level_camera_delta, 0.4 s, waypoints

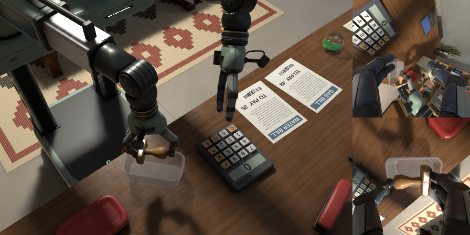R -65 742 470, 6 100 -7, -99 7 14, 73, tips 0 -47 146, 12 43 146, -12 43 147. L 112 627 508, -8 77 -63, -2 -63 -78, 70, tips 0 44 146, 12 -43 146, -12 -43 147. Camera 859, -1 79 61, 100 1 0

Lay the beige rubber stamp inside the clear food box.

R496514500508503506485t500515499i500489499m500489499 L500500500500500500501t500500500i500500501m500500500
